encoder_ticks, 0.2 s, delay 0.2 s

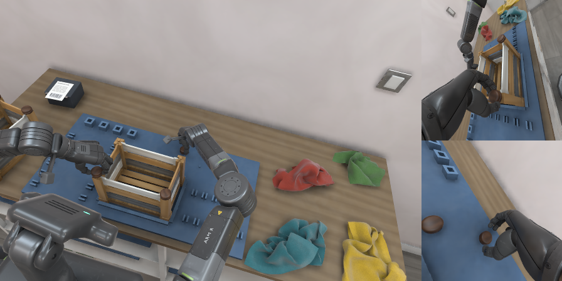R joints 108 15 -120 61 104 -36 15, 688 -60 51, 0 0 -100, 87 49 0, 46, tips 15 16 124, 24 77 125, 7 78 125, -10 40 66, -21 39 59. L joints 105 60 -71 130 95 -71 11, 389 141 209, 13 6 -99, -49 87 -1, 28, tips 15 -24 124, 24 -68 125, 7 -68 125, -10 -43 56, -22 -41 50. Torso joints 206. Base. Camera -29 -242 1003, 64 7 -77, 24 -96 11
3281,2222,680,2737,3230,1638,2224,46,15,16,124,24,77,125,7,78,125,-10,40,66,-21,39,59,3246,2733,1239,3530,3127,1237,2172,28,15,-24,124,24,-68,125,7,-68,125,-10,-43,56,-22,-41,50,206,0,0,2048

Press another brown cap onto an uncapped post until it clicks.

3267,2220,677,2735,3218,1651,2231,33,15,22,124,24,69,125,7,70,125,-10,40,66,-21,39,59,3233,2740,1234,3541,3111,1248,2172,14,16,-36,122,23,-61,123,7,-62,123,-10,-44,55,-21,-42,51,206,0,0,2048
